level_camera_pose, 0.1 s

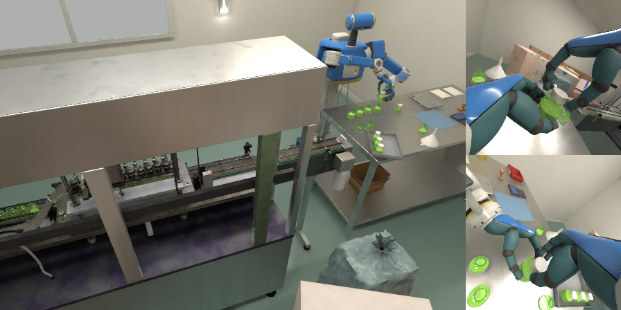R 1117 1105 2099, 1 100 1, 81 0 -59, 40, tips 15 19 124, 21 74 126, 4 75 125. L 1123 1151 2099, -85 34 -41, -43 1 90, 42, tips 15 -16 124, 22 -73 125, 5 -73 125. Base. Camera 2236, 0 63 77, 100 0 0
R779776775501600501581500441040t500500500i500500500m500500500 L781788775415534459457501590042t500500500i500500500m500500500 B500500500

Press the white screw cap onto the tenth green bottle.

R779776774502600502597499475040 L781788775415534459457501590027t504468492i499523493m499508498
